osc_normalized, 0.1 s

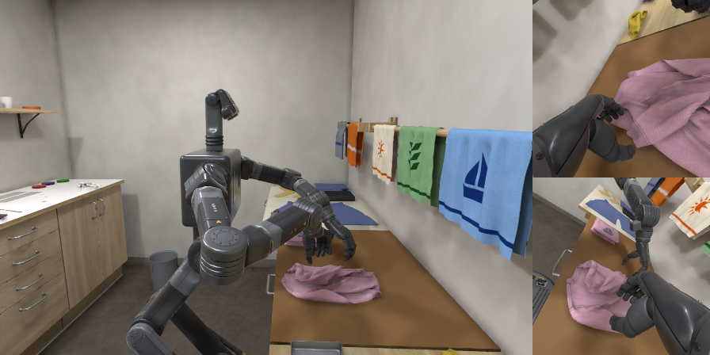R 343 -168 953, 3 9 -100, 35 93 9, 38, tips 15 20 124, 21 74 125, 4 73 125, -13 74 121, -28 76 109. L 462 36 872, 0 0 -100, -77 64 0, 59, tips 15 -10 125, 21 -84 126, 4 -84 126, -13 -84 122, -28 -87 109. Base. Camera 253 -1152 1390, -6 98 -18, 100 6 -1

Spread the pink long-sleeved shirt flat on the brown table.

[0.000, 0.000, 0.000, 0.000, 0.000, 0.000, 0.20, 0.000, 0.000, 0.000, 0.000, 0.000, 0.000, 0.000, 0.000, 0.000, 0.000, 0.000, 0.000, 0.000, 0.000, 0.000, -0.007, -0.012, -0.030, 0.000, 0.000, 0.000, -0.27, 0.000, 0.000, 0.000, 0.000, 0.000, 0.000, 0.000, 0.000, 0.000, 0.000, 0.000, 0.000, 0.000, 0.000, 0.000, 0.000, 0.000, 0.000]
